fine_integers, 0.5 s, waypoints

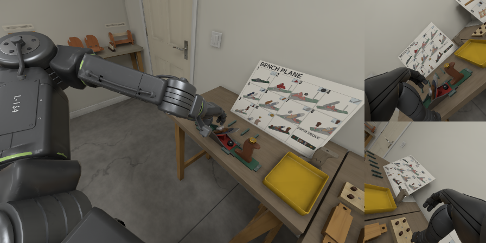R 431 -399 1042, 41 9 -91, 89 19 42, 52, tips 11 7 104, 18 72 105, 3 72 105, -8 31 50, -17 32 45. L 457 105 1054, 18 -6 -98, -90 40 -19, 60, tips 13 -3 105, 20 -76 105, 5 -75 105, -9 -34 55, -18 -33 50. Base. Camera 126 38 1374, 66 35 -67, 47 -88 0
43090,-39884,104158,17825,21978,4884,5223,1055,718,10424,1770,7213,10511,338,7188,10527,-813,3115,5013,-1734,3157,4527,45675,10526,105450,-16424,25254,-2235,5970,1277,-315,10465,2039,-7557,10511,510,-7533,10504,-856,-3359,5519,-1775,-3301,4996,0,0,0

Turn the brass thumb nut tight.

43120,-39893,104140,17828,21969,4872,5170,1076,740,10411,1767,7209,10513,336,7191,10523,-826,3116,4974,-1615,3146,4559,44681,11871,105400,-16678,25365,-1797,5953,1288,-378,10465,2035,-7502,10534,504,-7477,10502,-862,-3337,5510,-1825,-3299,4942,-1,1,1
